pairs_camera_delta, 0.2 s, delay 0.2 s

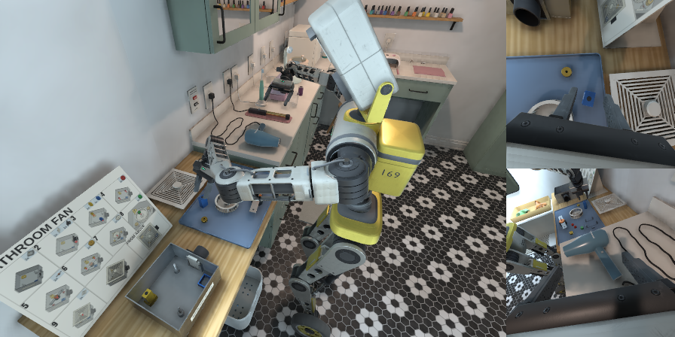R 119 -362 1255, -43 89 -16, -85 -34 41, 110. L -210 97 953, -31 91 27, -77 -41 49, 49. Base. Camera 773, 0 -76 -64

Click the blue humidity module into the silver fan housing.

R: position x=+0 y=+0 z=+0 | L: position x=+0 y=+13 z=+12 rotation rx=-0.4 ry=+1.1 rz=+0.7 grip=-11 | base forward=+0 left=+0 turn_left=+0.0
